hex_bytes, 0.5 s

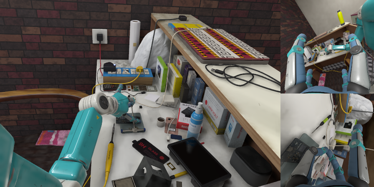R -6 470 712, 49 44 75, 73 -68 -7, 0, tips 0 -5 121, 83 0 119, 0 4 122, -73 0 123. L -566 131 392, 97 7 22, 23 -31 -92, 126, tips 0 73 123, 73 0 123, 0 -73 123, -73 0 123. Camera 528, 3 51 86, 100 -7 0

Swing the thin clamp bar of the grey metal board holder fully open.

7D17A984D7E3710757FFF800800800800800800800800800800800800800800800800800800000800800800800800800800800800800800800
